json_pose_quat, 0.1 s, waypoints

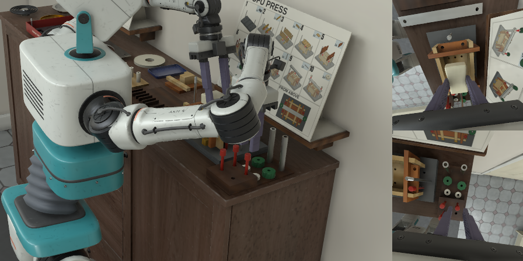R 404 -265 122, 0 0 -100, 9 -100 0, 31. L 453 -22 138, 3 -30 -95, 100 9 0, 47. Base. Camera -438 -1458 913, 44 77 -46, 88 -48 5
{"right": {"position": [0.404, -0.265, 0.122], "rotation": [0.000, 0.999, 0.047, 0.000], "gripper": 0.031}, "left": {"position": [0.453, -0.022, 0.138], "rotation": [0.114, 0.666, 0.729, -0.104], "gripper": 0.047}, "base": [0.000, 0.000, 0.000]}

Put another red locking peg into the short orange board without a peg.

{"right": {"position": [0.404, -0.264, 0.100], "rotation": [-0.002, 0.999, 0.046, 0.001]}, "left": {"position": [0.454, -0.021, 0.123], "rotation": [0.113, 0.660, 0.735, -0.104], "gripper": 0.046}}
